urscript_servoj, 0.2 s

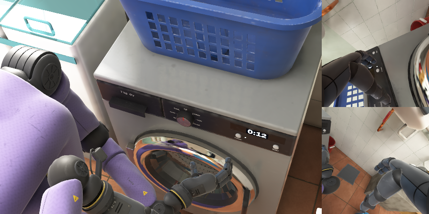R joints 109 -2 -93 112 64 -98 113, 406 77 956, 0 0 -100, 100 0 0, 83, tips 17 -11 104, 26 92 107, 7 92 107. L joints 13 10 -28 90 -78 -93 21, 455 363 738, -19 96 -21, -94 -24 -26, 83, tips 17 11 104, 26 -92 107, 7 -92 107. Torso joints 261. Camera 660 -158 1784, -32 50 -80, 91 40 -11
servoj([1.9103, -0.0329, -1.6234, 1.9534, 1.1153, -1.7137, 1.9658]) # right
rq_move(0) # right
set_thumb([0.017, -0.011, 0.104]) # right
set_index([0.026, 0.092, 0.107]) # right
set_middle([0.007, 0.092, 0.107]) # right
servoj([0.2353, 0.1812, -0.4804, 1.5659, -1.3651, -1.6182, 0.3690]) # left
rq_move(0) # left
set_thumb([0.017, 0.011, 0.104]) # left
set_index([0.026, -0.092, 0.107]) # left
set_middle([0.007, -0.092, 0.107]) # left
set_torso([0.261])

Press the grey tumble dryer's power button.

servoj([0.2592, 0.1096, -0.5255, 1.5193, -1.4148, -1.6635, 0.3679]) # left
